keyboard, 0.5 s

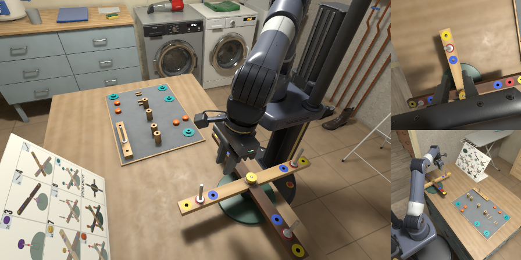R 80 428 343, -14 99 -3, -40 -3 92, 27. Base. Camera 636, 1 67 74, 100 -2 0

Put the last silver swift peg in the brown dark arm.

> a97 f13 w71 k1 q1
